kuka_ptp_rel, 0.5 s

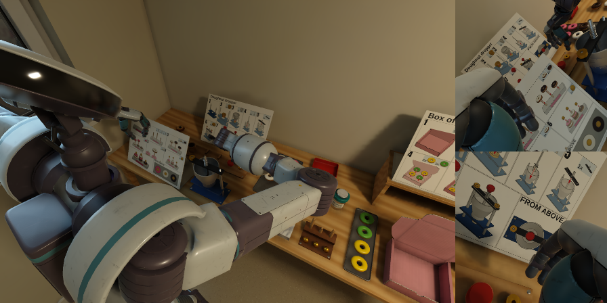R joints 80 21 -96 100 32 -81 93, 657 87 899, 0 -1 -100, 100 -8 0, 45, tips 21 26 153, 29 91 155, 6 91 154. L joints 54 121 -67 140 92 -25 -3, 342 448 1100, 0 0 -100, -91 42 0, 28, tips 21 -34 153, 30 -82 155, 5 -82 155. Torso joints 554. Base. Camera -7 -418 1775, 53 47 -70, 63 -78 -4

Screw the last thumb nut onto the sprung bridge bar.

R: PTP_REL {A1 -1.65, A2 -0.29, A3 -0.90, A4 -2.40, A5 -1.56, A6 2.18, A7 0.22}
R: GRIP(45.0)
L: PTP_REL {A1 -0.11, A2 -0.13, A3 0.00, A4 -0.05, A5 -0.18, A6 -0.05, A7 0.17}
L: GRIP(28.4)
